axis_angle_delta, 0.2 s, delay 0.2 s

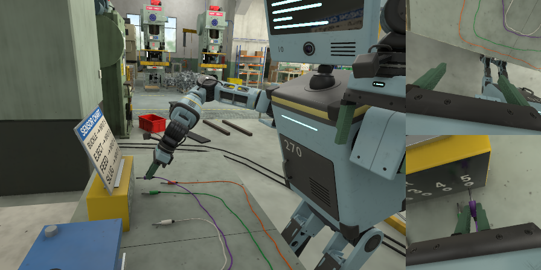R 598 -245 922, 50 -4 -87, -8 -100 0, 13. L 273 335 1240, 0 0 -100, 0 -100 0, 110. Base. Camera 649 602 1374, -28 -91 -32, -96 28 5

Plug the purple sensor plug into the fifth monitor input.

right position: 0.4 -0.1 0.0; gripper: 0.0
left position: 0.0 0.0 0.0
base: 0.0 0.0 0.0
